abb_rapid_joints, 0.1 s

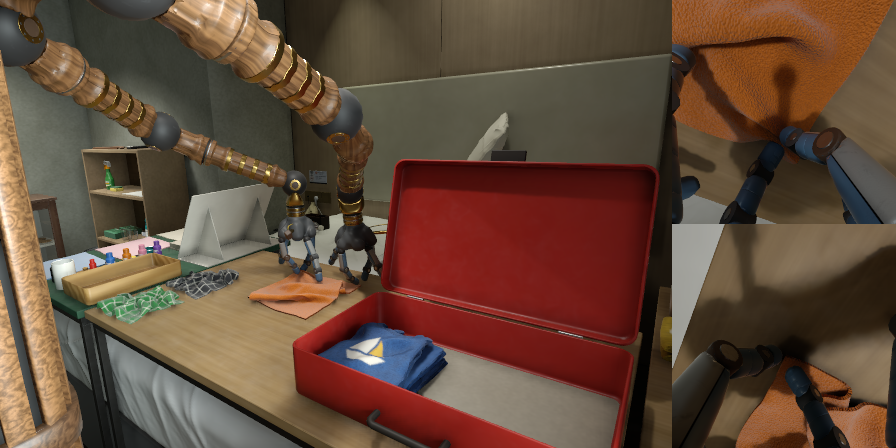R joints 1 69 -111 38 87 -57 -122, 826 -8 30, 10 -2 -99, -97 24 -10, 13, tips 0 -17 179, 138 0 165, 0 16 179, -146 0 157. L joints 30 66 -105 63 73 -67 27, 767 198 38, 0 0 -100, -97 23 0, 2, tips 0 8 179, 116 0 177, 0 -14 179, -116 0 177. Torso joints 497. Base. Camera -184 -768 502, 75 63 -23, 64 -77 -4
T_ROB_R: MoveAbsJ [0.6,68.7,-111.3,38.1,86.9,-56.6,-122.2], vmax, fine, tool0;
T_ROB_R: g_MoveTo 12.7;
T_ROB_R: Set_thumb [0.0,-16.6,179.2];
T_ROB_R: Set_index [137.7,-0.1,164.7];
T_ROB_R: Set_middle [-0.2,15.7,179.0];
T_ROB_R: Set_ring [-145.7,0.0,157.5];
T_ROB_L: MoveAbsJ [29.8,65.8,-105.3,63.3,73.4,-66.5,26.7], vmax, fine, tool0;
T_ROB_L: g_MoveTo 1.9;
T_ROB_L: Set_thumb [0.0,7.7,179.4];
T_ROB_L: Set_index [115.9,-0.2,176.6];
T_ROB_L: Set_middle [-0.5,-13.8,179.2];
T_ROB_L: Set_ring [-115.6,0.0,177.0];
Set_torso [496.7];
Set_base [0.0,0.0,0.0];

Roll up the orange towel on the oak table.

T_ROB_R: MoveAbsJ [0.8,69.3,-112.0,39.0,87.3,-56.6,-121.8], vmax, fine, tool0;
T_ROB_R: g_MoveTo 13.1;
T_ROB_R: Set_thumb [0.0,-16.7,179.2];
T_ROB_R: Set_index [143.1,-0.1,160.3];
T_ROB_R: Set_middle [-0.2,16.1,179.2];
T_ROB_R: Set_ring [-146.4,0.0,157.0];
T_ROB_L: MoveAbsJ [30.0,66.1,-105.4,63.7,73.5,-66.7,26.9], vmax, fine, tool0;
T_ROB_L: g_MoveTo 0.0;
T_ROB_L: Set_thumb [0.0,-8.3,170.0];
T_ROB_L: Set_index [115.5,-0.1,176.8];
T_ROB_L: Set_middle [-0.3,8.8,165.6];
T_ROB_L: Set_ring [-116.5,0.0,177.1];
Set_torso [493.6];
Set_base [0.1,0.1,0.0];
